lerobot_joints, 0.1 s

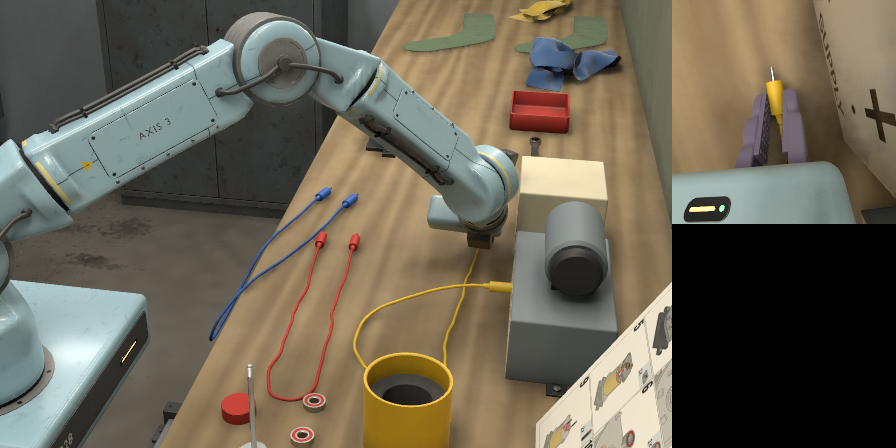R joints -38 62 -12 71 60 51 60, 617 460 875, 6 67 -74, 100 -9 0, 12. Torso joints 536. Base. Camera 646 -799 1551, -18 87 -47, 98 20 0
{"j1.pos": -37.7, "j2.pos": 61.8, "j3.pos": -12.2, "j4.pos": 71.4, "j5.pos": 60.5, "j6.pos": 50.9, "j7.pos": 60.4, "grip.pos": 17, "t1.pos": 535.6, "forward.pos": 0.0, "left.pos": 0.0, "turn_left.pos": 0.0}

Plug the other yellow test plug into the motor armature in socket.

{"j1.pos": -38.1, "j2.pos": 60.6, "j3.pos": -12.6, "j4.pos": 72.3, "j5.pos": 60.7, "j6.pos": 50.5, "j7.pos": 61.6, "grip.pos": 0, "t1.pos": 535.7, "forward.pos": 0.0, "left.pos": -0.1, "turn_left.pos": 0.0}
